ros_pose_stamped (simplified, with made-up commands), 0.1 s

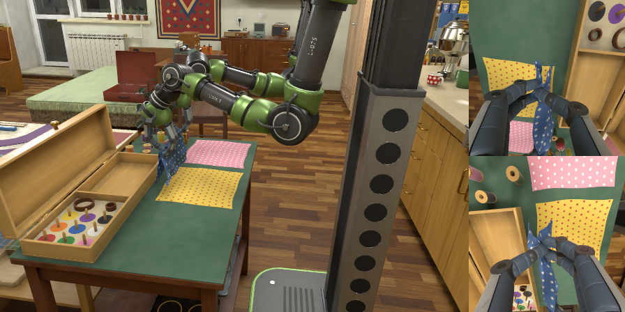R 511 -99 937, 0 0 -100, -100 1 0, 0, tips 0 -7 141, 12 2 144, -12 2 144. L 523 77 937, 0 0 -100, 100 -1 0, 0, tips 0 -9 139, 12 -19 145, -12 -19 145. Base. Camera 178 1016 1371, 11 -90 -42, -99 -13 1
right_pose: {position: {x: 0.5105, y: -0.0986, z: 0.9371}, orientation: {x: -0.705, y: 0.710, z: 0.002, w: 0.001}}
right_gripper: {position: 0.0000}
right_thumb: {thumb_x: 0.0000, thumb_y: -0.0073, thumb_z: 0.1407}
right_index: {index_x: 0.0115, index_y: 0.0025, index_z: 0.1438}
right_middle: {middle_x: -0.0115, middle_y: 0.0024, middle_z: 0.1438}
left_pose: {position: {x: 0.5232, y: 0.0772, z: 0.9373}, orientation: {x: -0.711, y: -0.703, z: 0.000, w: 0.003}}
left_gripper: {position: 0.0000}
left_thumb: {thumb_x: 0.0000, thumb_y: -0.0093, thumb_z: 0.1394}
left_index: {index_x: 0.0115, index_y: -0.0191, index_z: 0.1449}
left_middle: {middle_x: -0.0115, middle_y: -0.0194, middle_z: 0.1450}
base: {forward: 0.0000, left: 0.0000, turn_left: 0.000}

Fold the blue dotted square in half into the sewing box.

right_pose: {position: {x: 0.5105, y: -0.0977, z: 0.9348}, orientation: {x: -0.705, y: 0.710, z: 0.001, w: 0.000}}
right_thumb: {thumb_x: 0.0000, thumb_y: 0.0126, thumb_z: 0.1294}
right_index: {index_x: 0.0115, index_y: -0.0154, index_z: 0.1336}
right_middle: {middle_x: -0.0115, middle_y: -0.0135, middle_z: 0.1350}
left_pose: {position: {x: 0.5232, y: 0.0780, z: 0.9349}, orientation: {x: -0.711, y: -0.703, z: 0.001, w: 0.002}}
left_thumb: {thumb_x: 0.0000, thumb_y: -0.0266, thumb_z: 0.1267}
left_index: {index_x: 0.0115, index_y: 0.0001, index_z: 0.1376}
left_middle: {middle_x: -0.0115, middle_y: -0.0001, middle_z: 0.1375}
base: {forward: 0.0000, left: 0.0001, turn_left: 0.000}
